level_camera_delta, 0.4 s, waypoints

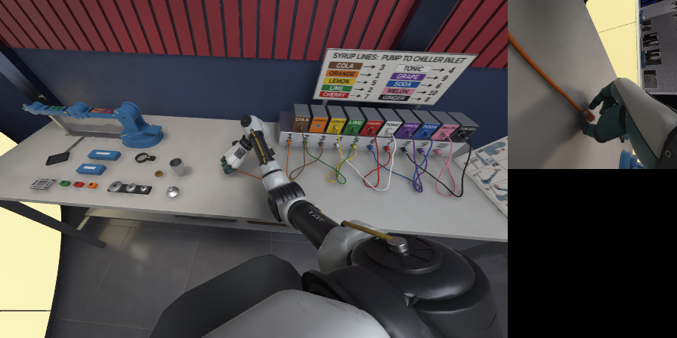R -106 583 494, -51 83 23, -41 0 -91, 14, tips 15 26 124, 15 67 126, 6 44 74, -10 40 66, -22 39 59. Base. Head -25 48. Camera 600, 1 76 64, 100 -1 0

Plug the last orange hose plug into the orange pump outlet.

R500500500500500500491t500506500i501493500m500499500r500500499l500500500 B500500500
